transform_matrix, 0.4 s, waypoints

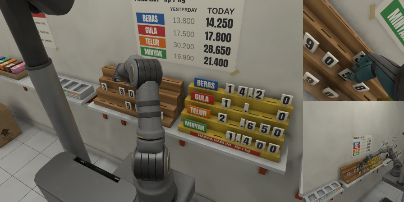R 472 316 977, 6 0 -100, 100 -6 6, 0, tips 12 30 105, 14 44 106, 5 36 60. Base. Camera -283 -259 1585, 67 46 -57, 51 -86 -9
matrix: 0.061 0.996 0.062 0.472 0.998 -0.062 0.000 0.316 0.004 0.062 -0.998 0.977; gripper: 0.000; thumb: 0.012 0.030 0.105; index: 0.014 0.044 0.106; middle: 0.005 0.036 0.060
base: 0.000 0.000 0.000

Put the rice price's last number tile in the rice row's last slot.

matrix: 0.062 0.996 0.062 0.452 0.998 -0.062 0.001 0.306 0.004 0.062 -0.998 1.016; thumb: 0.013 0.033 0.104; index: 0.014 0.044 0.105; middle: 0.006 0.036 0.060
